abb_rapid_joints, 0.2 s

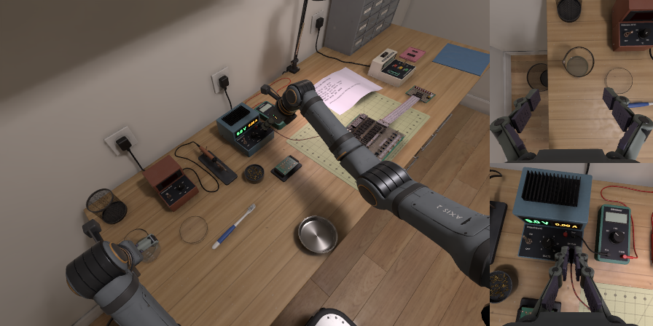R joints 55 19 50 21 -74 -19, 753 -374 84, 54 5 -84, 11 -99 0, 10. L joints 39 0 95 0 -109 0, 634 217 144, 42 0 -91, 0 -100 0, 106. Torso joints 589. Camera 292 88 730, 48 -35 -80, -68 -73 -9
T_ROB_R: MoveAbsJ [54.6,18.6,49.5,21.0,-74.1,-18.6], vmax, fine, tool0;
T_ROB_R: g_MoveTo 9.6;
T_ROB_L: MoveAbsJ [39.4,0.3,94.6,0.4,-108.9,0.2], vmax, fine, tool0;
T_ROB_L: g_MoveTo 106.0;
Set_torso [589.2];

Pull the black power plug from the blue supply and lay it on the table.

T_ROB_R: MoveAbsJ [61.0,20.7,37.6,30.1,-74.1,-39.3], vmax, fine, tool0;
T_ROB_R: g_MoveTo 0.0;
T_ROB_L: MoveAbsJ [39.4,0.2,94.6,0.3,-109.0,0.1], vmax, fine, tool0;
